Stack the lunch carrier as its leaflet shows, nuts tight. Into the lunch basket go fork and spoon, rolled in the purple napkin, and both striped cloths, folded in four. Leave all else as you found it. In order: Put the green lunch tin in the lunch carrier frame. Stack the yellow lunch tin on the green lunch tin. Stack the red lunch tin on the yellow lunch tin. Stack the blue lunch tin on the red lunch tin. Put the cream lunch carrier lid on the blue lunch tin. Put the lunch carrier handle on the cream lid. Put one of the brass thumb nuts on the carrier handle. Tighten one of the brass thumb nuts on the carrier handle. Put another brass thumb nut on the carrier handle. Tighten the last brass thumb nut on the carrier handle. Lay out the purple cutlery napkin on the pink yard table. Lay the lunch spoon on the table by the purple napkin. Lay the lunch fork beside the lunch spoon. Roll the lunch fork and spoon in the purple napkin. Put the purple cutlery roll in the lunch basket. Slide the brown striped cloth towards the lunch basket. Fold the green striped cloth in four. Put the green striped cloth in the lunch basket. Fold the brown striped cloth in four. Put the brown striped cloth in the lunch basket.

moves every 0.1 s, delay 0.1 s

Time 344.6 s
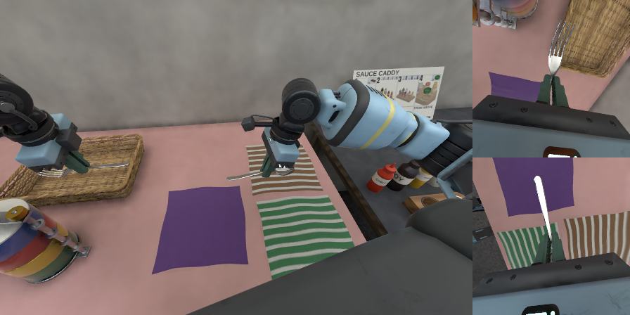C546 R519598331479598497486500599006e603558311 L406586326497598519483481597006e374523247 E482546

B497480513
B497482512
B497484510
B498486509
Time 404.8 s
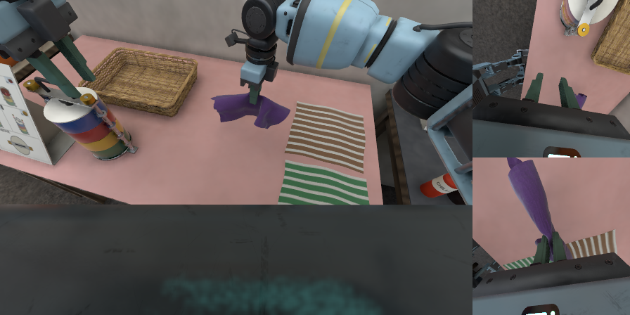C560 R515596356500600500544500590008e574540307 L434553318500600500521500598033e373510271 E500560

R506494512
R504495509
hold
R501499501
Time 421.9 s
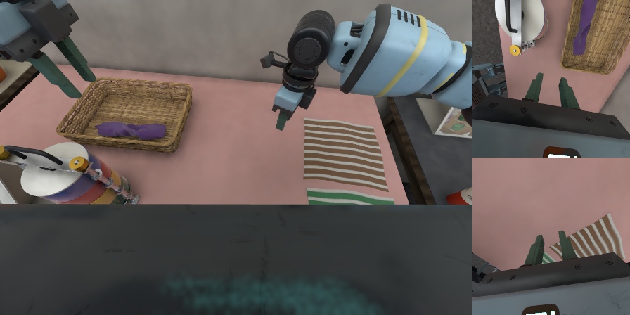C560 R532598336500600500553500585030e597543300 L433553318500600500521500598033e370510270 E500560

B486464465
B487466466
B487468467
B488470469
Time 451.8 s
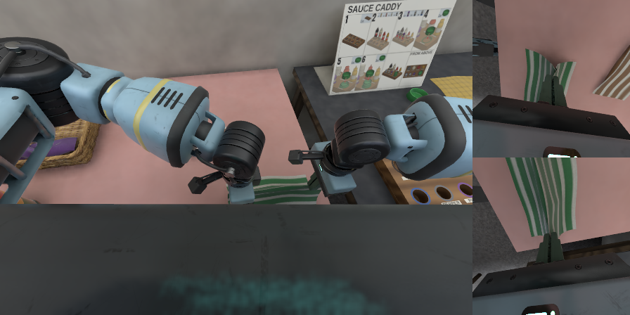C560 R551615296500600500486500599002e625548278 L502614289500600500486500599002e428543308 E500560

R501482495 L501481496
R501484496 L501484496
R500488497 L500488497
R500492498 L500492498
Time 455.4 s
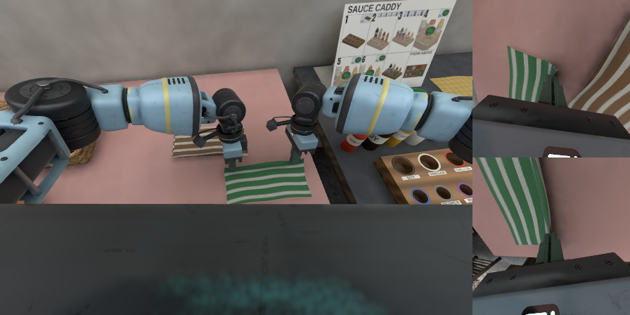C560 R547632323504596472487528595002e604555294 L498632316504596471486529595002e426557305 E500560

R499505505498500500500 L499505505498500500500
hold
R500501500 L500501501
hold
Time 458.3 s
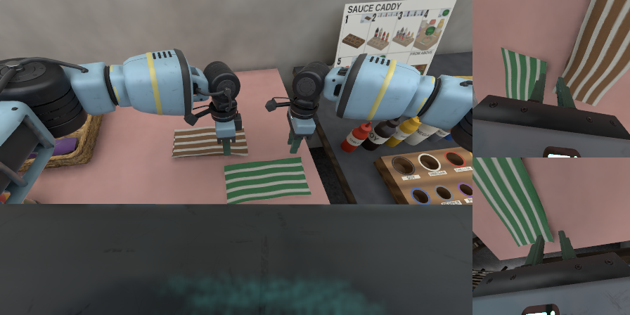C560 R545623331502598480504520598032e602551296 L493619327502598481490519598022e423549306 E500560

R492496492504514499503 L480476499503503500503e478481497
R491498492504514499500 L478478497503503500500e477484495
R491498492503514499503 L476478496503503500500e476486493
R492498491503514499500 L475478497503503501500
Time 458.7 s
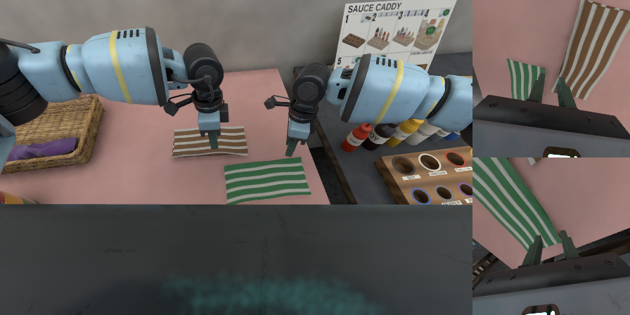C560 R541621328500599486526514596038e605550295 L484608326502599487494513599025e413541305 E500560

R492498491503515499503 L476479496502503501503
R492498491503515499500 L476478496502503500500
R491498492504514499503 L476478497503503500500
R491498491504514499500 L476478497503503500500
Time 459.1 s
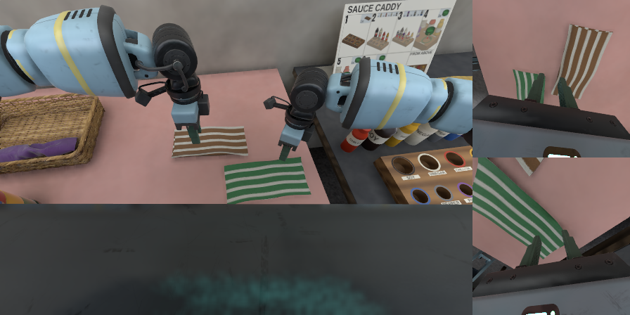C560 R537620324499600491547508588044e606550295 L473599325501600492499508600028e402535301 E500560

R492497491503514499504 L475479496503503500503
R492497492503514499500 L475479496503503500500
R492498492503514498500e496497503 L476478497503503501500
R492500492503514498500e496498503 L476478497502503501500
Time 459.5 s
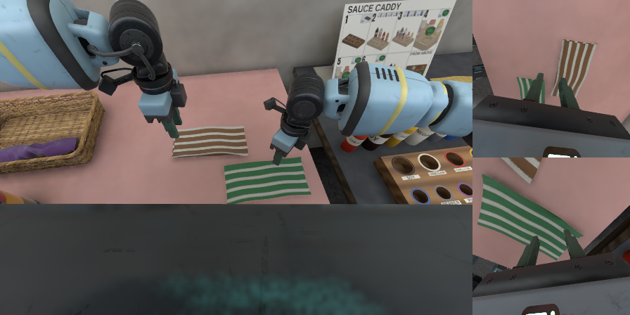C560 R533619321499600497565503576049e605550295 L462589323501600497503503600031e392531295 E500560

R493502492502515499500e496501502 L477478496502503500500
R493504492501515500500 L477477496502503500500
R493505492500514500503 L478476496501503500500
R493506492500514500500 L479476495500503500500
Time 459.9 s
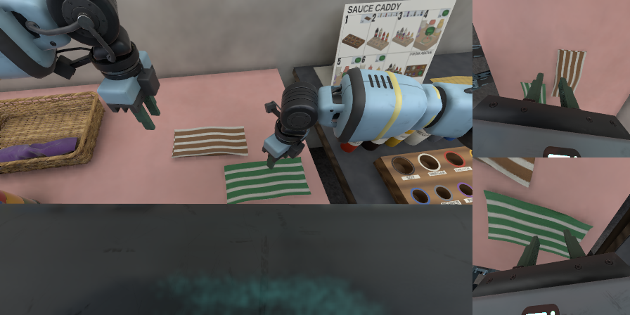C560 R530620317500600500580500560049e603550296 L452579322501600500508500600031e383526288 E500560

R494505492500515500500 L480475496500503500500
R494506492500515500500 L480474496500503501500e489488486
R494506492500515500500 L480475495499502501500
R494506492500515500500 L481475495499502500500
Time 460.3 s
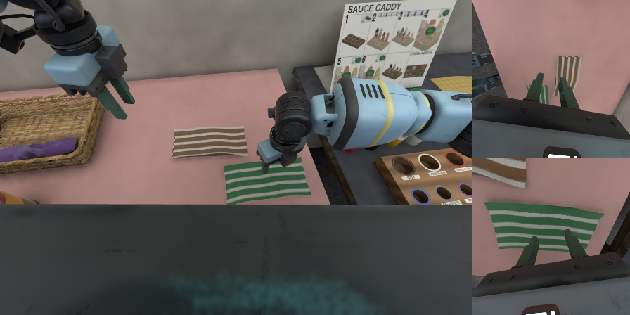C560 R527623313500600500591500540052e602553296 L443567320500600500513500599031e377522281 E500560

R493505493500514500503 L481475496500503500500
R494506493499512500500e496503501 L482478496
R496505494500511500500 L485481496500502500500
R497503496500509500500 L489485498
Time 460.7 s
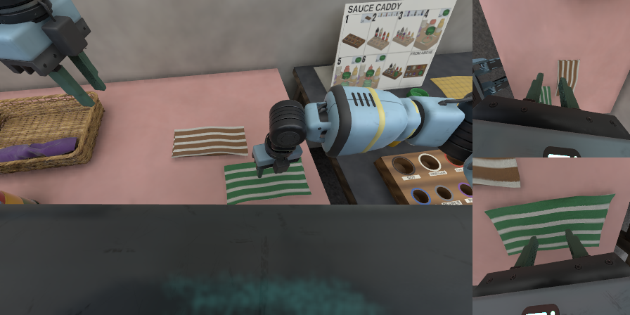C560 R525625310500600500598500521055e600556297 L435557318500600500516500599031e373520275 E500560

R497503497500505500500 L493491498499501500500
R498501499500502501500 L496496499
hold
R500500500500500500500
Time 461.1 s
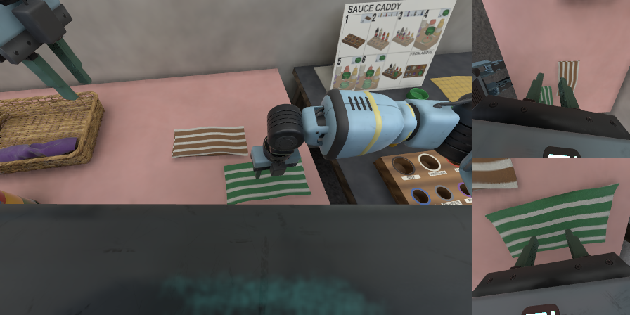C560 R524626309500600500599500514055e599557297 L432554317501600500517500598031e371519273 E500560

hold
hold
R500502500
R500504500
R501508500
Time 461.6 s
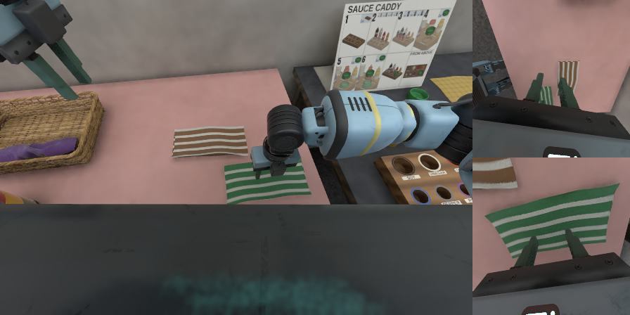C560 R524627309500600500599500514055e599557297 L432554317501600500517500598031e371519273 E500560

R501510501
R500511501
R500511500
R500511500
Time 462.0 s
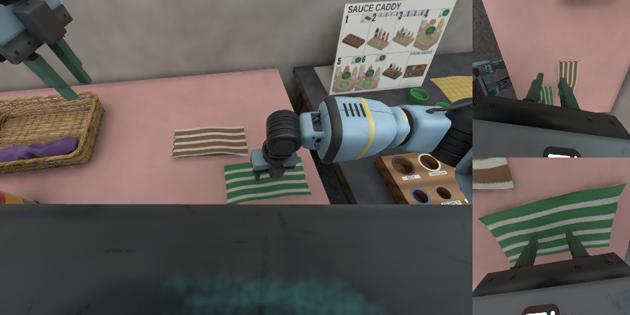C560 R524631309500600500599500514055e599559296 L432554317501600500517500598031e371519273 E500560

R500510501
R500508501
R500505500
R500502500
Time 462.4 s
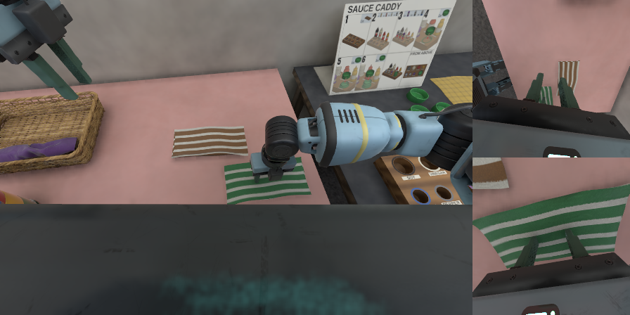C560 R524635310500600500599500514055e598562296 L432554317501600500517500598031e371519273 E500560

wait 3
R500501500
R500503500
R500504500
R500504500
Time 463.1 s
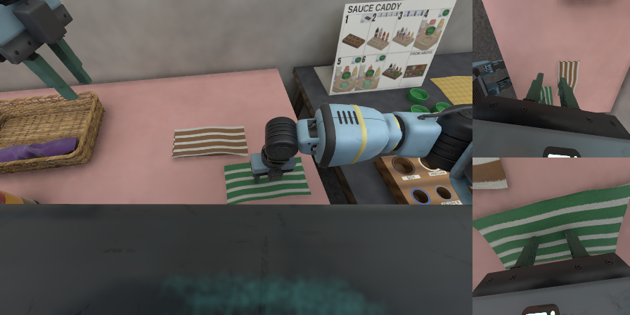C560 R524636310500600500599500514055e598562296 L432554317501600500517500598031e371519273 E500560

R500504500
hold
L500500501
R500503500500501501494
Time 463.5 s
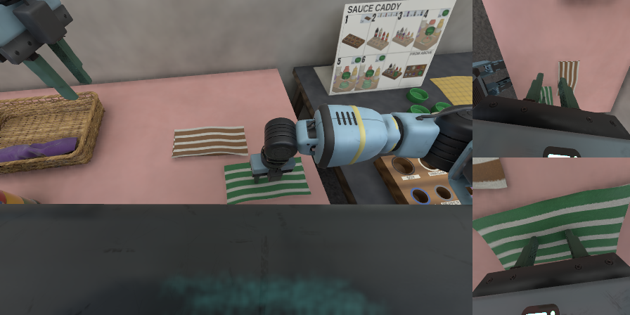C560 R524636310500600500599500514055e598562296 L432554317501600500517500598031e371519273 E500560

hold
R500503500499500500500
hold
R500503500500500501495
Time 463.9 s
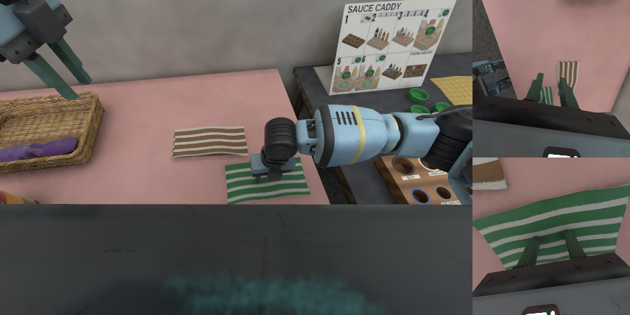C560 R524636310501600500599499514049e598562296 L432554317501600500517500598031e371519273 E500560

R500503500500500501500
R500503499500500500494
hold
R500503500499500501495
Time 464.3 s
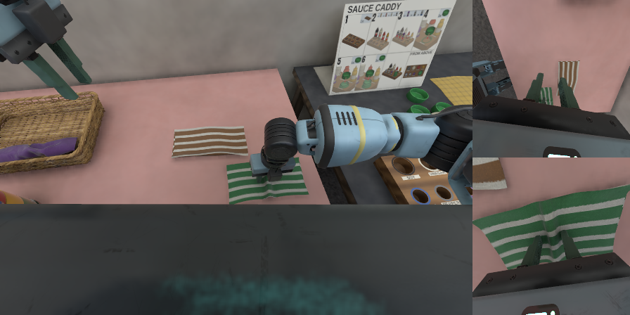C560 R524636310500600500599499514038e598562296 L432554317501600500517500598031e371519273 E500560

hold
R501503500500500500495
hold
R500503499500500500495
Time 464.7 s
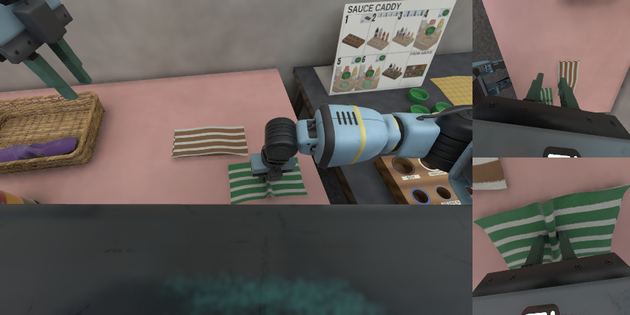C560 R524636310500600500599500514029e598562296 L432553317501600500517500598031e371519273 E500560

hold
R500504499499500500495
hold
R500503500500500500494
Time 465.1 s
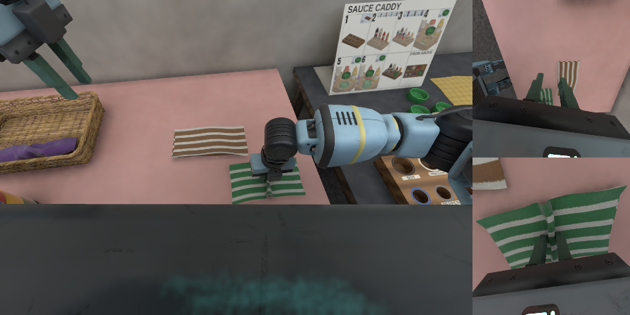C560 R524636310500600500599500514019e598563296 L432553317501600500517500598031e371519273 E500560

hold
R501503500500500500495
hold
R501504500499500500496
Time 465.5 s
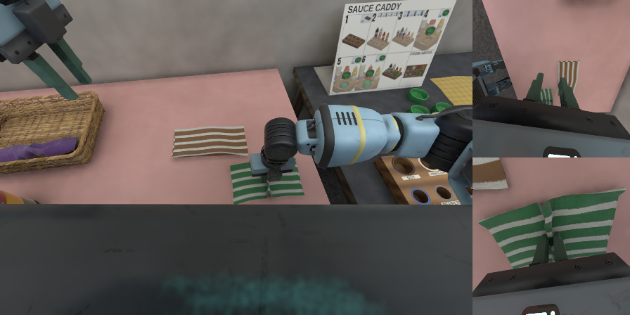C560 R524636310500600500599500514011e598563296 L432554317501600500517500598031e371519273 E500560

hold
R501503500500500500500
hold
R501504500500500500497
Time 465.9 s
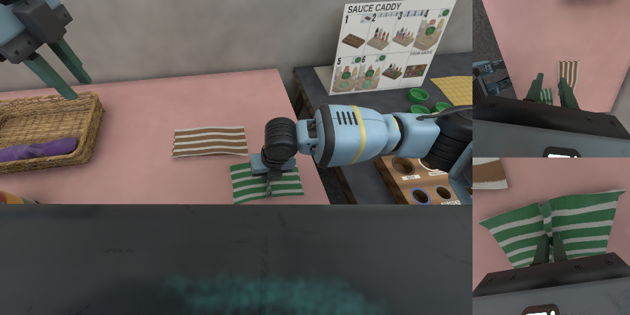C560 R524636310500600500599500514010e598563296 L432554317501600500517500598031e371519273 E500560

hold
R501503500
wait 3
R501498500
R501493499
R500485500500500500497
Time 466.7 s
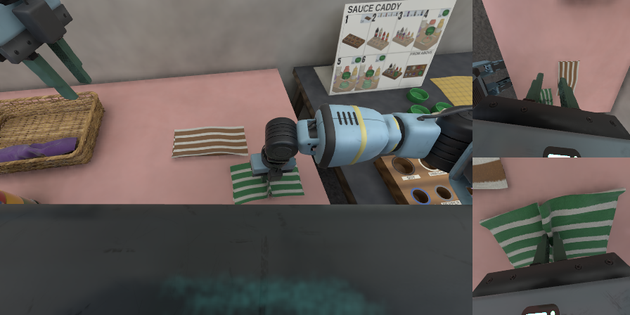C560 R524636310500600500599500514009e598562296 L432554317501600500517500598031e371519273 E500560

R500479500
R500476500
R500474500
R500474500500500499497
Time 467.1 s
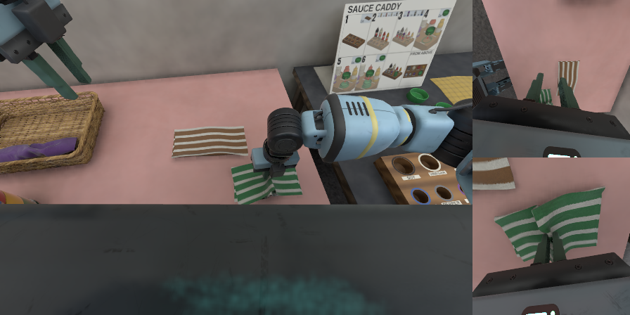C560 R524627310500600500599500514008e599559296 L432553317501600500517500598031e371519273 E500560

R500474500
R500475501e501484503
R500475503e501483503
R500476505499501500500
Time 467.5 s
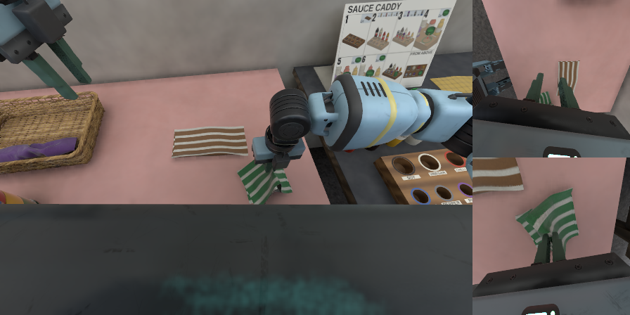C560 R524616310500600500599500514007e600552297 L432553317501600500517500598031e371519273 E500560

R499477508499503500500
R498478512500504500500
R498480514500505500500
R498480516500506500500
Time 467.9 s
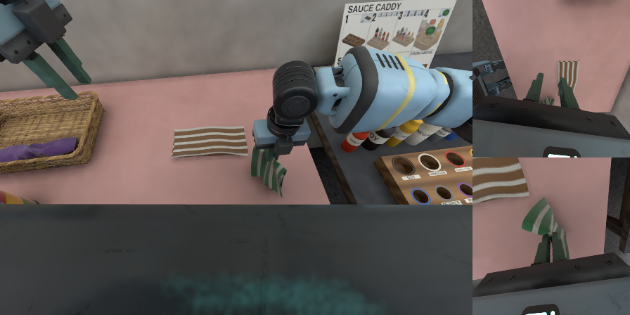C560 R524605313500600500600500510007e599547298 L432553317501600500517500598031e371519273 E500560

R498481517500505499500
R498482519500505499500
R498484520500506500500
R499487521500508500500
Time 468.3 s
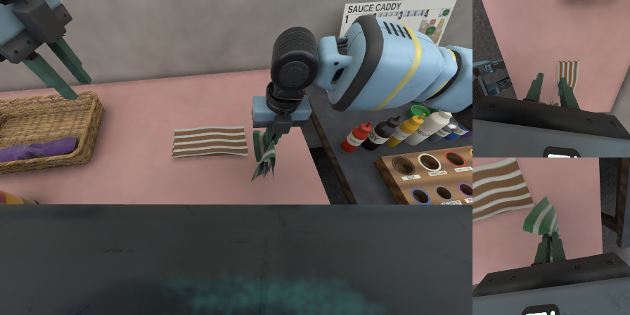C560 R523597321501600499600499501007e597543300 L432553317500600500517500598031e371519273 E500560

R499489522500509500500
R499491524500509500500e492492503
R499492525500509500500
R500492525501510500500 L500500500
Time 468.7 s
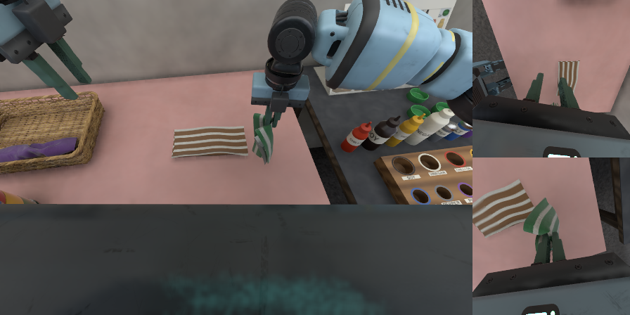C560 R522592331501600499599499488007e593540302 L432554317500600500517500598031e371519273 E500560

R500493525501510500500
R500492525500509500497
R500492525500509500500
R499492525500509500500
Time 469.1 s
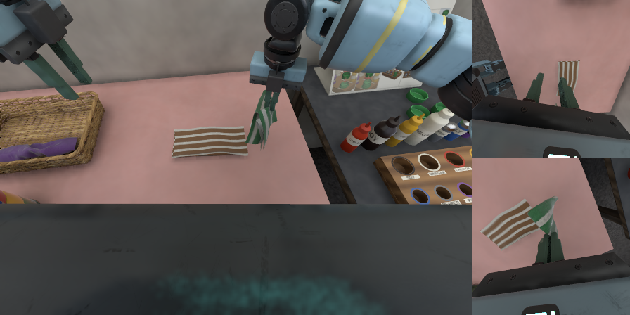C560 R522588342501600499597499474003e589538303 L432554317500600500517500598031e371519273 E500560

R499492525500510500504
R499493522501509500500
R500494519501507500500
R500495514500505500500
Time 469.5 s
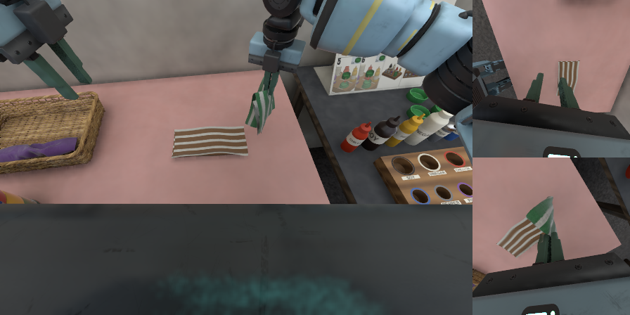C560 R522585352500600499592499461003e583536305 L432554317500600500517500598031e371519273 E500560

R500497509500503500500
R500499505501502500500
hold
hold
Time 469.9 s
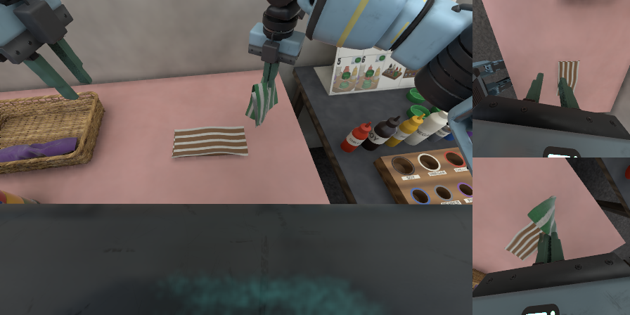C560 R522583357500600500590499456003e580536306 L432554317500600500517500598031e371519273 E500560

hold
hold
hold
hold
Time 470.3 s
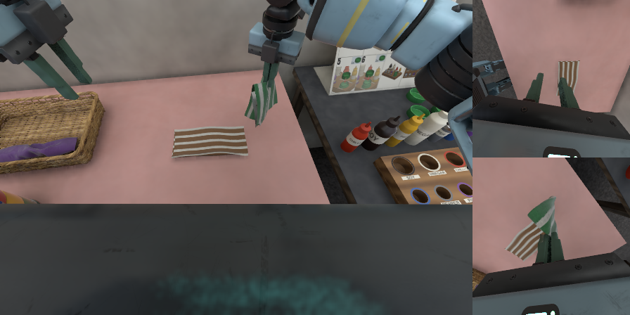C560 R522583357500600500590500456003e580536306 L432554317501600500517500598031e371519273 E500560

hold
hold
hold
hold
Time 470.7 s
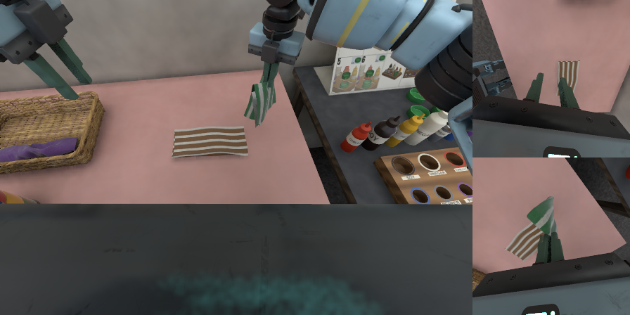C560 R522583357500600500590500456003e580536306 L432554317501600500517500598031e371519273 E500560

hold
hold
hold
hold
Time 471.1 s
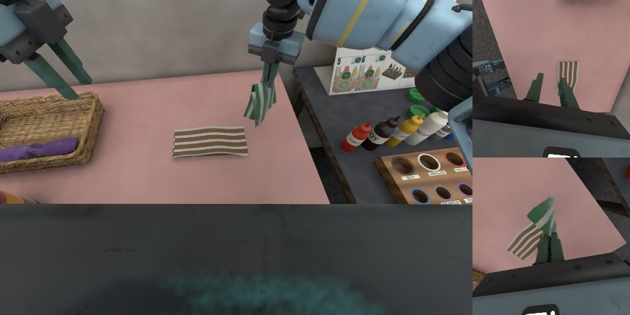C560 R522583357500600500590500456003e580536306 L432554317501600500517500598031e371519273 E500560

hold
hold
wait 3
B501502501
B502505504
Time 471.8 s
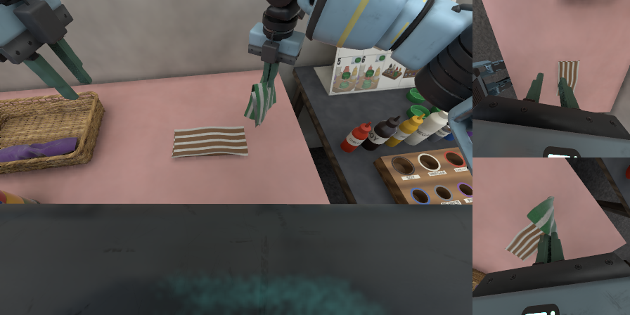C560 R522583357500600500590500456003e580536306 L432554317501600500517500598031e371519273 E500560

B503508506
B504511508
B505513510
B506516512
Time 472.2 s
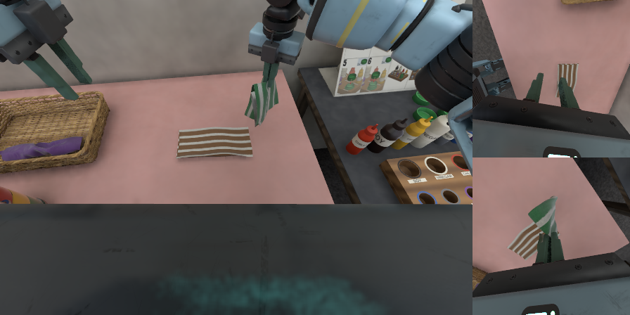C560 R522583357500600500590500456003e579536306 L432554317500600500517500598031e371519273 E500560

B507519514
B508521516
B508524517
B509526519
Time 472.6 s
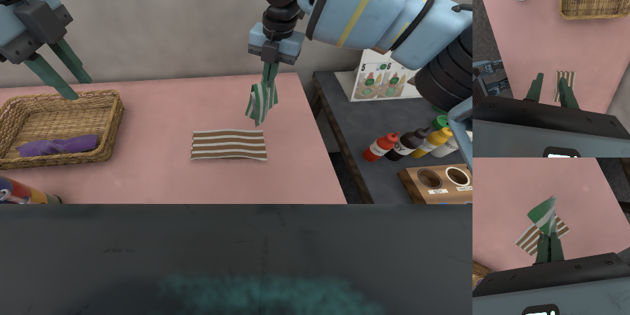C560 R522583357500600500590500456003e579536306 L432554317500600500517500598031e371519273 E500560

B510528521
B511530523
B512532524
B512534525
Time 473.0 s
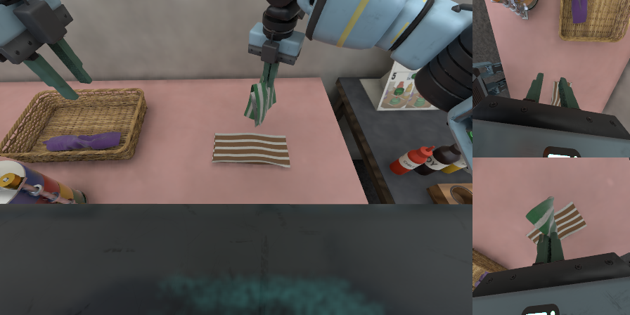C560 R522583357500600500590500456003e579536306 L432554317500600500517500598031e371519273 E500560

B512535526
B513536526
B513537527
B513538528
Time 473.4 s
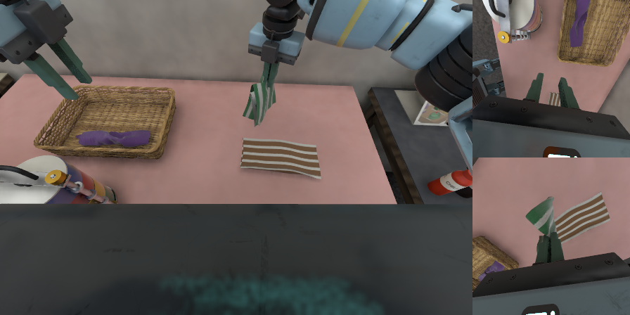C560 R522583357500600500590500456003e579536306 L432554317501600500517500598031e371519273 E500560

B514539529
B514540529
B514540530
B514539530
